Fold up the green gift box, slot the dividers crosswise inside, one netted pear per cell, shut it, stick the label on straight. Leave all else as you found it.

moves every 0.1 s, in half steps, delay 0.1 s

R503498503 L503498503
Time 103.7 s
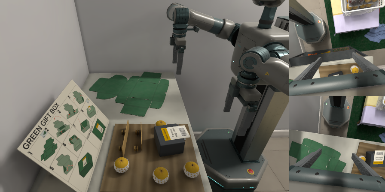C534 R542614482500600500502500400128e550557567 L587629389500600500502500400128e648589338

B503504500
B509515500
B517530500
B524541500
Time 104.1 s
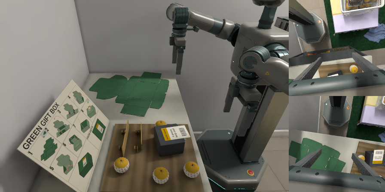C534 R539613478500600499502499400128e547557561 L584628385500600499502499400128e645589332

B527547500
B527546500
B523540500
B516527500
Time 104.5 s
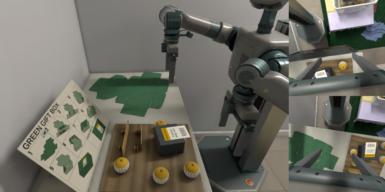C534 R528614458501600501502501400128e538557546 L573630365500600501502501400128e637589317

B507512500
hold
hold
hold
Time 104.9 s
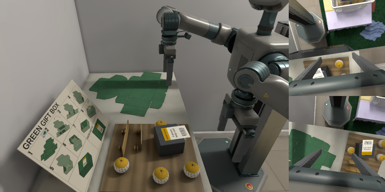C534 R527613456500600500502500400128e534556540 L572629362500600500502500400128e632588310

hold
hold
hold
hold
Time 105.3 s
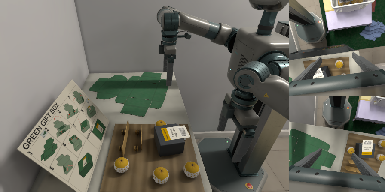C534 R526614454500600500502500400128e534557539 L571630361500600500502500400128e633589310

hold
hold
hold
hold
